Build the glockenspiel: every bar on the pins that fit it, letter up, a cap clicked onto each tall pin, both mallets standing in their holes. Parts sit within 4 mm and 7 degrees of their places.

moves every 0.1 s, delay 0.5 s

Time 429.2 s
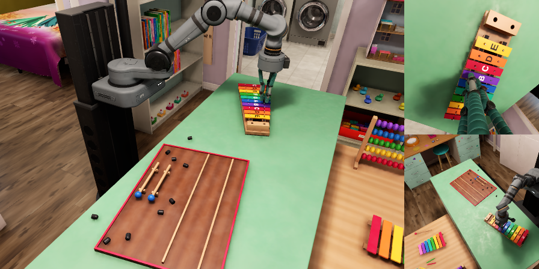C536 R573653523499600500442499419012e517566529

R500512500
R500513500
R500511500
hold
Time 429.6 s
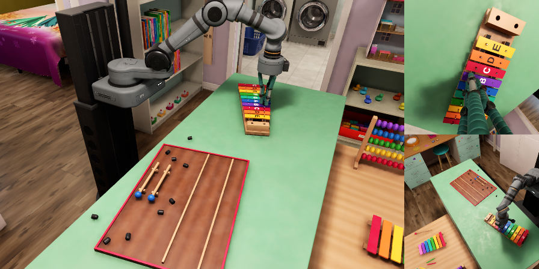C536 R573656524499600499441499419012e518567529

R500502500
R500498500
R500497500
hold
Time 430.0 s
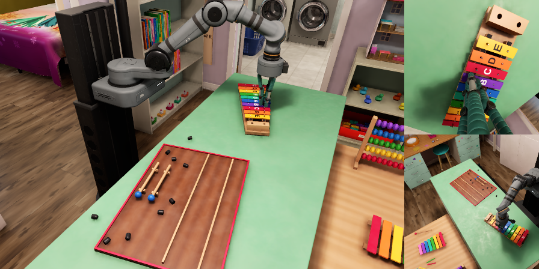C536 R573658524500600499441499419012e518568529

R500496500
hold
R500500500
hold
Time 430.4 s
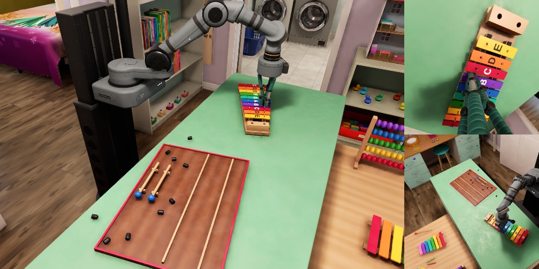C536 R573658524499600499441499419011e518568529

hold
hold
hold
R500501500500500500510
R500501500500500500509
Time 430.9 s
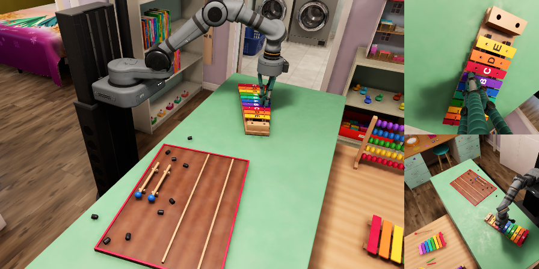C536 R573658524500600499442499419011e518567529

hold
hold
R500498500
R500489500
R497481495500502501500
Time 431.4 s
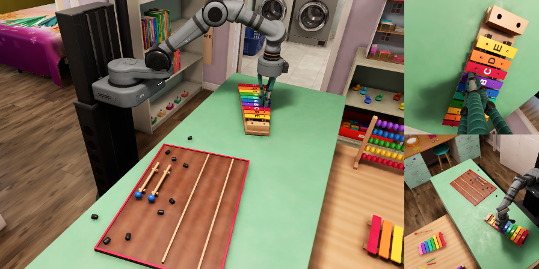C536 R573658524499600499442499419012e518568529

R486481481500508501500
R474487468501514501500
R467495459501518500500
R465500458501520501500
